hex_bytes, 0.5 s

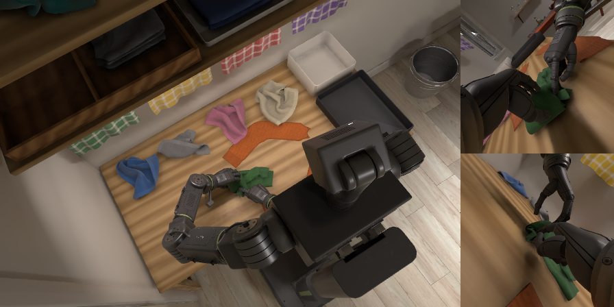R -56 1480 392, -28 93 25, -70 -37 61, 0, tips 27 65 79, 24 92 102, 4 34 53, -8 32 49, -18 31 46. L -131 1429 431, 19 98 10, -86 22 -46, 42, tips 13 -12 105, 17 -67 106, 4 -67 105, -11 -67 102, -23 -68 92. Base. Camera 2288, -9 93 36, 100 10 0

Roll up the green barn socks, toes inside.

800800800800800800FFF8008008008008008008008008008008008008008008008058549529DE7F37EB798800800800800800800800800800800800800800800800800800800
